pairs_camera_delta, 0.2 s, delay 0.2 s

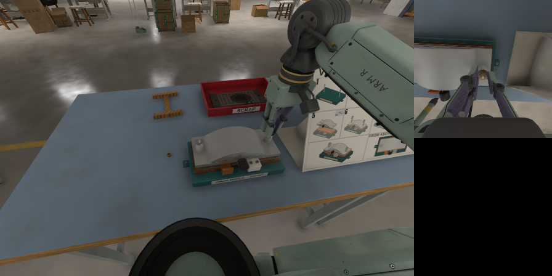R 186 -29 451, -1 67 74, 98 -15 15, 19. Base. Head -10 48. Camera 1285, 0 -67 -74

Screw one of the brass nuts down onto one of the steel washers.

position x=+0 y=+0 z=-1 rotation rx=-0.1 ry=+33.3 rz=+36.5 grip=-11 | base forward=+0 left=+0 turn_left=+0.0
